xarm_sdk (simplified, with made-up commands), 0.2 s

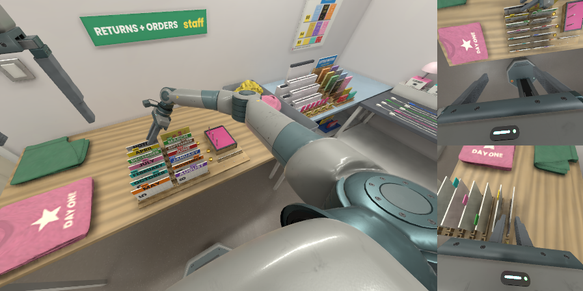R 743 38 919, 0 62 -79, 100 -1 -1, 26. L 461 155 1279, 0 0 -100, 0 -100 0, 128. Base. Camera 126 -36 1460, 59 -31 -75, -46 -89 0
right.set_servo_cartesian([743.4, 37.6, 918.7, -179.2, -38.0, 88.9])
right.set_gripper_position(171)
left.set_servo_cartesian([461.5, 155.3, 1279.2, -180.0, 0.1, 0.0])
left.set_gripper_position(850)
base.move(0.0, 0.0, 0.0)

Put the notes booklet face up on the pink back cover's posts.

right.set_servo_cartesian([743.2, 37.1, 903.8, -179.3, -38.0, 88.9])
left.set_servo_cartesian([461.4, 155.4, 1279.2, -179.9, 0.1, 0.0])
